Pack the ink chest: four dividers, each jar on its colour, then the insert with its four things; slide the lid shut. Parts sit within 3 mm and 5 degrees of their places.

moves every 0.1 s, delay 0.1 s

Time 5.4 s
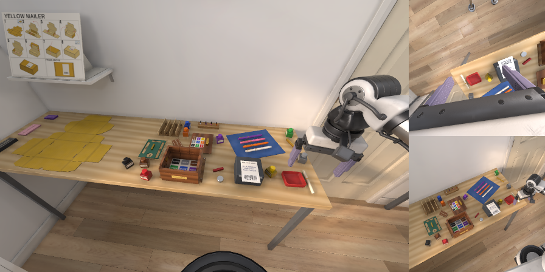C541 R577592319499600500404499529110e589552233

hold
B501502501
B503506502
B505511504
B508518506
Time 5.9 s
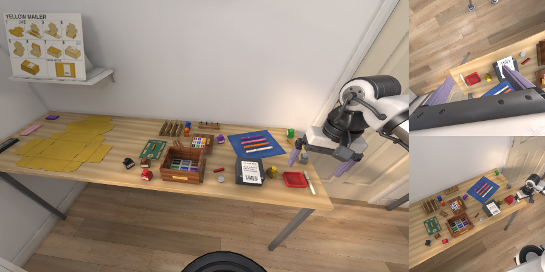C541 R577592319499600500404499529110e589552233

B511524509
B513529511
B515533512
B516537513
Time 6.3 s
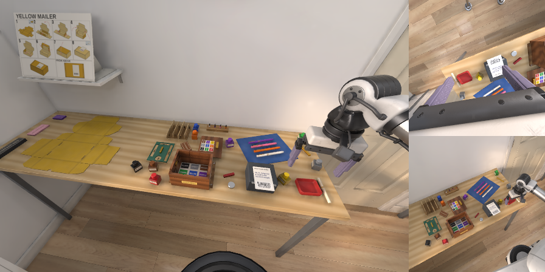C541 R577592319499600500404499529110e589552233

B518540514
B519543516
B520544516
B520545516
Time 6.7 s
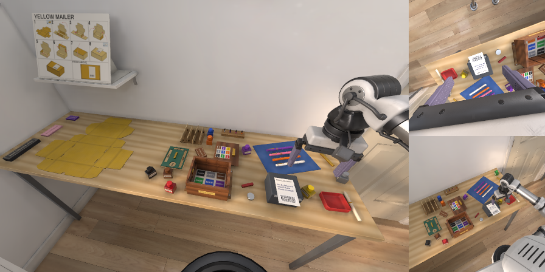C541 R577592319499600500404499529110e591552230

B520545516
B519544516
B518542516
B517539514
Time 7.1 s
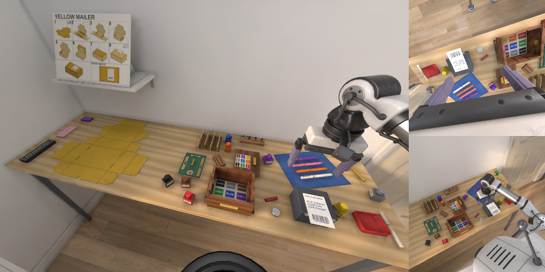C541 R577592319499600500404499529110e589552232

B516535513
B514531511
B512526510
B510521508
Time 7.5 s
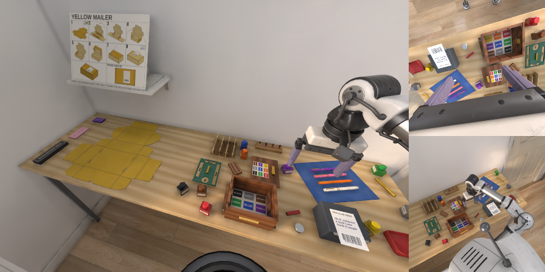C541 R577592319499600500404500529110e589552232

B507516506
B504510504
hold
hold
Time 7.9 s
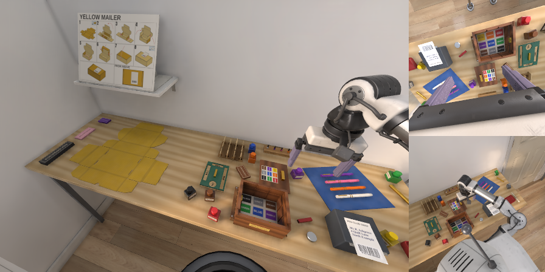C541 R577592319500600500404500529110e590552232

hold
hold
hold
R497502505500500500460
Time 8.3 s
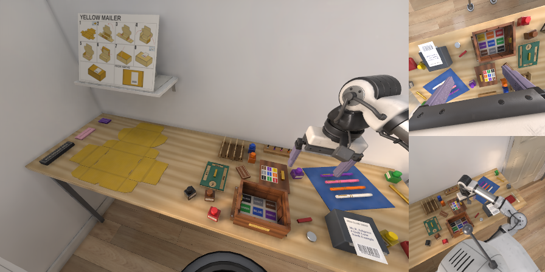C541 R577592319499600500404499529110e589552233

R493505512500500500460
R486510524500500500460
R479515534500500500460
R473519544500500500460
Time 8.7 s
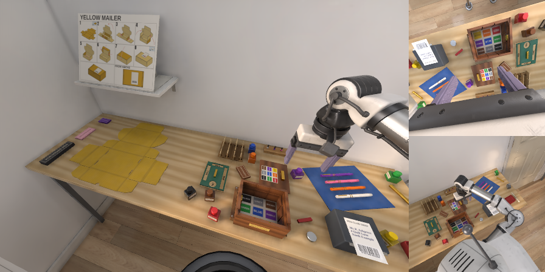C541 R572595328499600500404499529076e590553242

R470522550500500500460
R468523553500500500463
R468523554
R468523553501500499500
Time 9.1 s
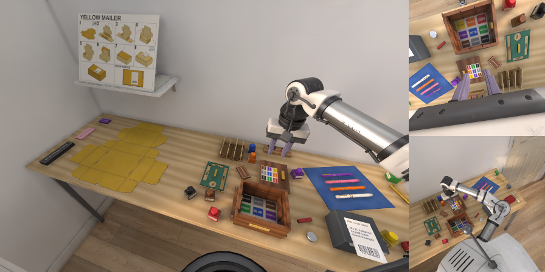C541 R560605349499600499404499529025e588555265

R468523553
R467523554
R467522554
R468522554
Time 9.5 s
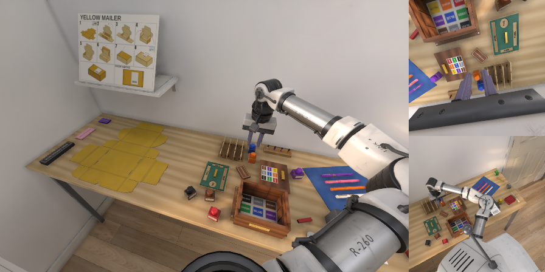C541 R546614371500600499404500530025e581559289

R468523554
R468524554
R469524553
R472525547
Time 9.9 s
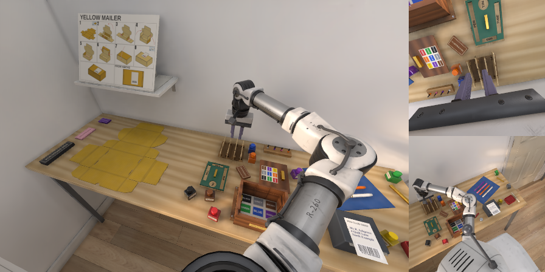C541 R534624393500600499404500530025e566565310

R477526539
R484527528
R490526520
R494525513
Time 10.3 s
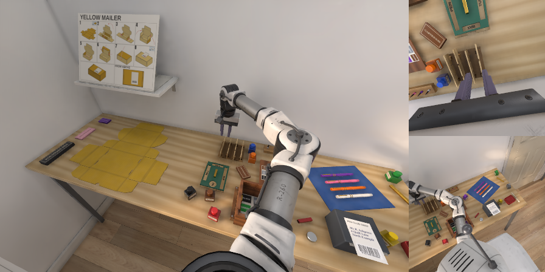C541 R527633404500600499404500530025e556570319

R496525508
R497522505
R499518502
R499510501
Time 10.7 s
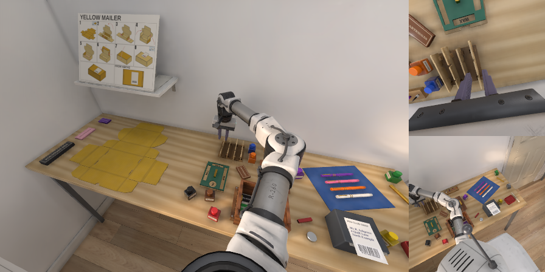C541 R525643408500600500404500530025e551577323

hold
hold
hold
R502505500
R503511500
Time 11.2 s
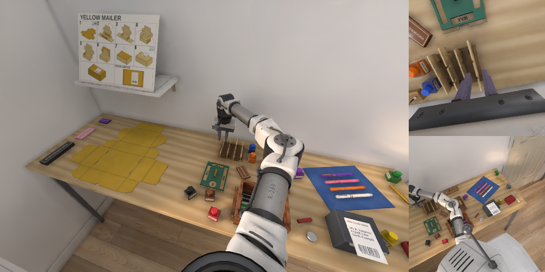C541 R525644408500600500404500530025e551577323

R503518501
R503521502
R502521501
R501520500
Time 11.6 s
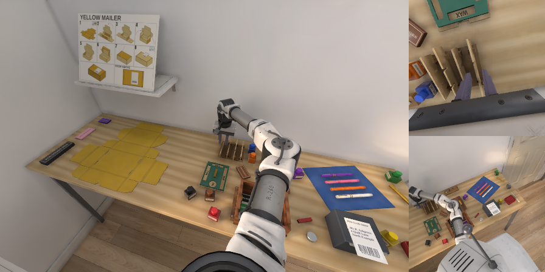C541 R526653408500600500405500530025e550582323

R500515500
R500510500
R500505500
hold
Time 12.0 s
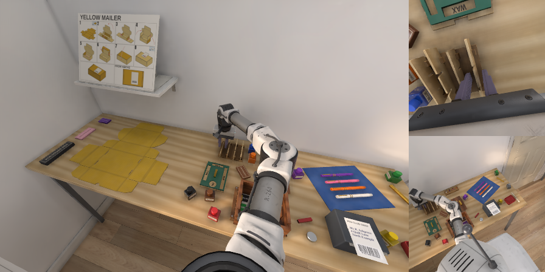C541 R526657408500600500405500530025e550584323

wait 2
R500500500500499500475
hold
R500500500500500500500
hold
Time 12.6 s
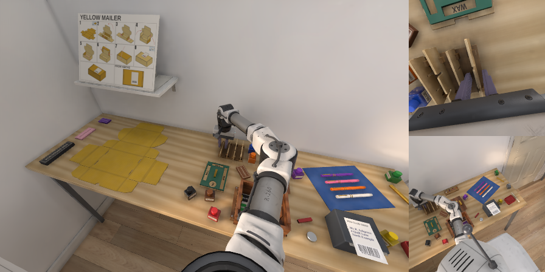C541 R526658408500600500404500529021e550584323

hold
hold
hold
hold
R500494500
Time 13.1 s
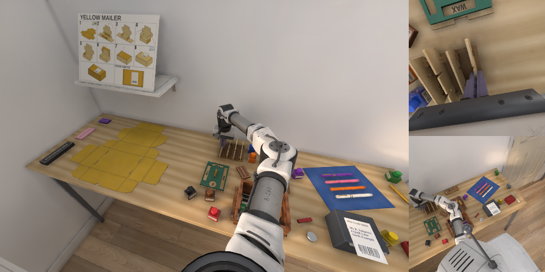C541 R526658408500600500404500529003e550584323

R500486500
R500473500
R500463499
R501452496500502500500
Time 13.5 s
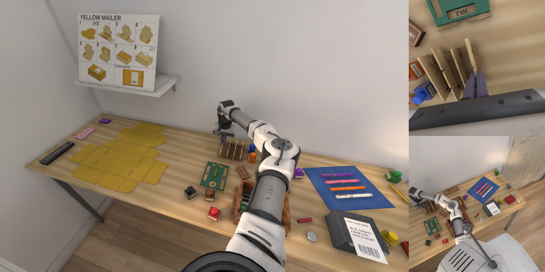C541 R526648408500600500404500529003e551579323

R503449491500505500500
R507455480500511500500
R511466469499517500500
R516480457499523500500
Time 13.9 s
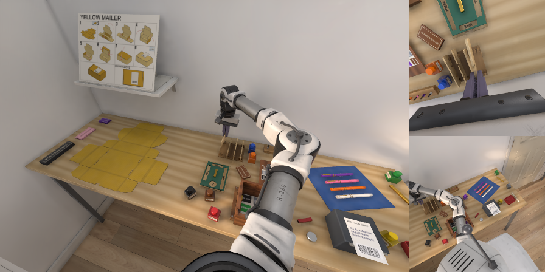C541 R528631403500600500408500539003e556571319

R519491449500528501500
R521498444500530501500
R520500443499531501500
R520501443499531500500
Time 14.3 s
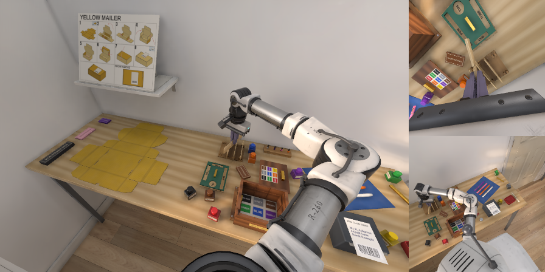C541 R535627382500600501430500571003e572565304

R520501443499531500500
R521501443500531500500e525486447
R521501443500531501500
R520501443499531501500
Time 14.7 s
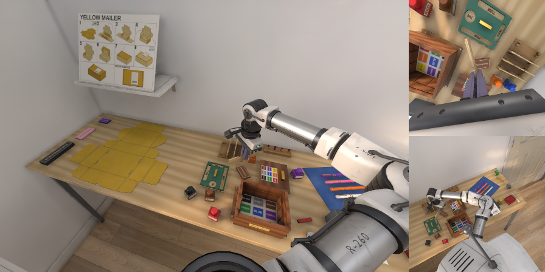C541 R543627359501600500466500594003e584560283

R520501444499530501500
R519501447500529500500
R518503451500527500500
R514505459499522500500
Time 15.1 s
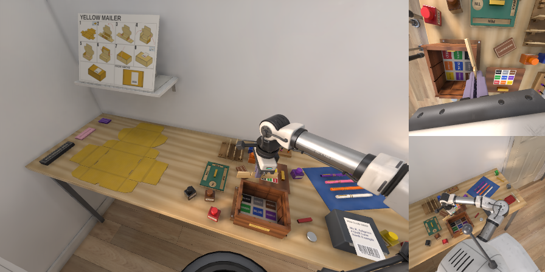C541 R552628334500600500512500599003e590554255

R511508469499516500500
R507510481500510500500
R504511490500506500500
R502507496
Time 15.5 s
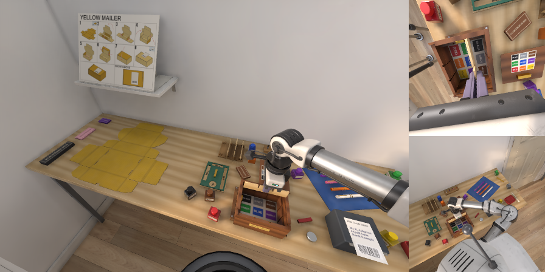C541 R555631325500600500529500596003e591554245

hold
R500500500500500500500
hold
R499501500
R499505499
R498510498500499501500
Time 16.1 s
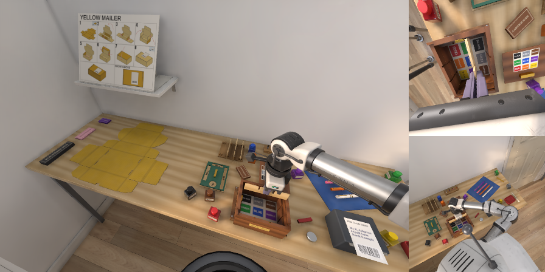C541 R555632324500600500530500595003e591555245

R498516498
R499519499
R500518500
R500514500
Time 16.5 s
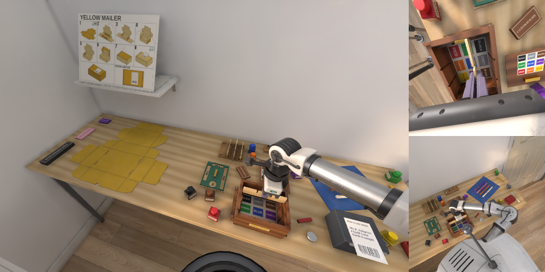C541 R554639324499600500529501596003e592559246

R500508500
R500503500
hold
hold
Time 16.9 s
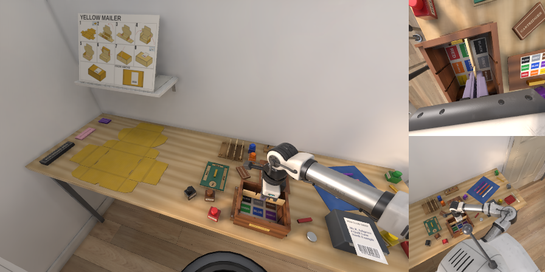C541 R555642324499600500529501596003e592560246

R501501500
R501503500
R500504500
R500504500
R500504500
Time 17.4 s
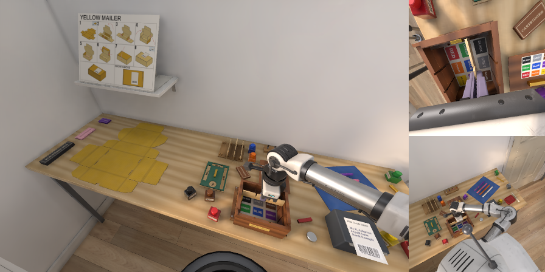C541 R555643324499600500529501596003e592560246

R500504500
hold
R500501500
hold
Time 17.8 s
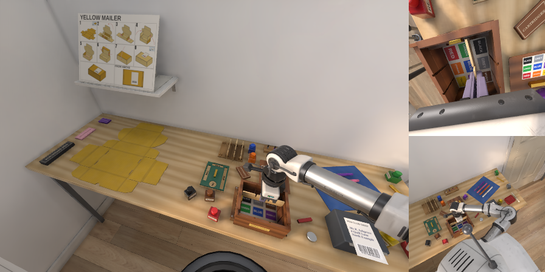C541 R555644324499600500529500596003e592561246

hold
R500506500
R499512500500500499500
R499517500
R500518500
R500520500
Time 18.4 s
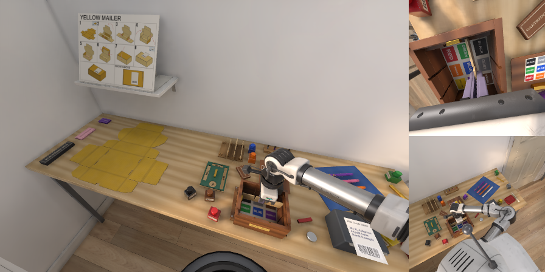C541 R555648324500600500529500596003e593563248

R500519500
R500515500
R500510500
hold
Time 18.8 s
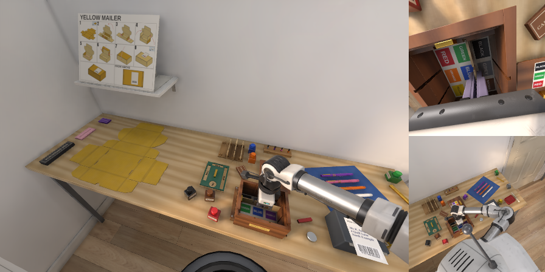C541 R555656324500600500529500596003e593567249

hold
R500501500500500500512
hold
hold
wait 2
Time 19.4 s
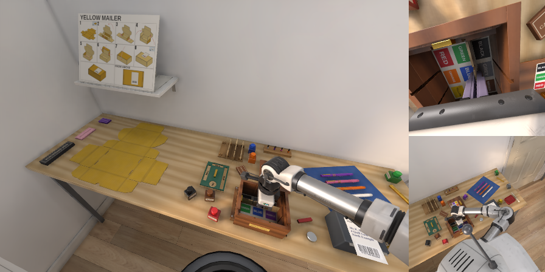C541 R555657324500600500529500596005e593567250

hold
hold
hold
R500494500
R500486500
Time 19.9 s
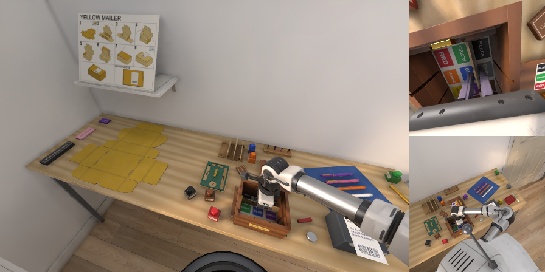C541 R555656324500600500529500596015e593567249

R500472500
R500461500
R500457500
R499461503500502500500
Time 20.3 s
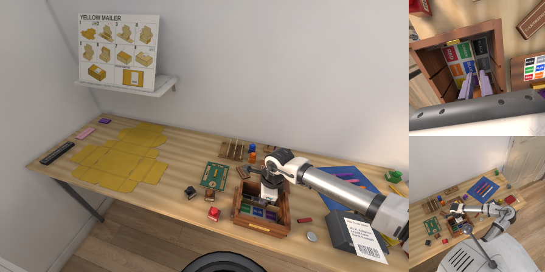C541 R555642324500600500529500596015e592559247

R498468512500507500500
R496476524500514500509
R494485538500521500500
R492493548500527500500
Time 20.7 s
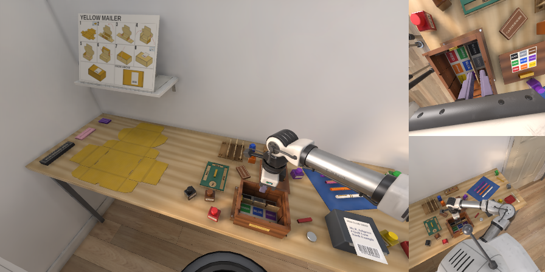C541 R553632333500600500546500589015e590554254

R491497553500530500500
R491499554500531500500
R491500555501532500500
R491501555501532500500
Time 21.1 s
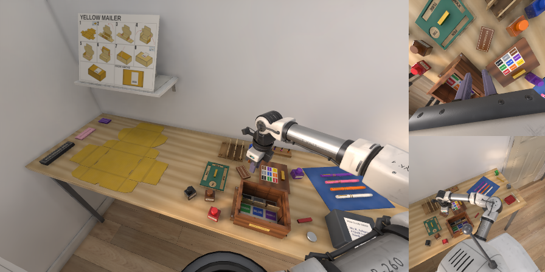C541 R550631355500600499579501561024e585554275

R490500555501531500500
R490500555501531500500
R491500556501532499500
R492501555501532499500
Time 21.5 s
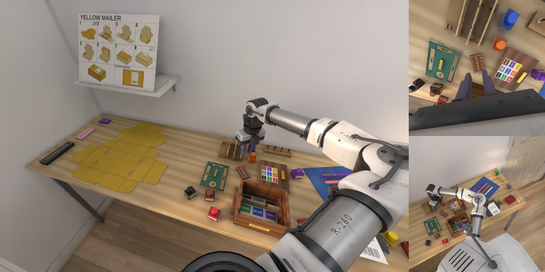C541 R546631374499600499596501526024e579555290

R491503552501530500500
R492507548501527500500
R494513539501522500500
R496520528501516499500
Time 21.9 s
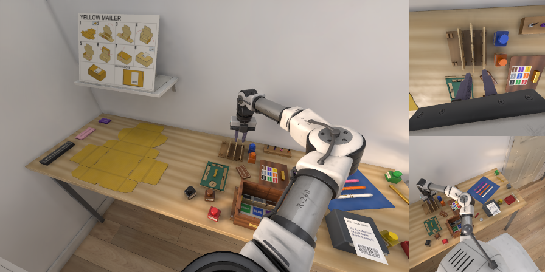C541 R543633395499600499599501486024e566560308

R499524518501510499500
R499525511501506500500
R500522505500503500500
R500517502
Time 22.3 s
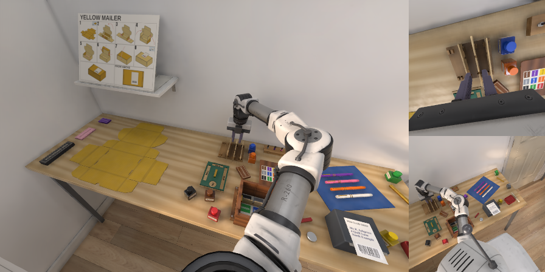C541 R542642402499600500596501472024e560566315

R500510501
hold
hold
hold
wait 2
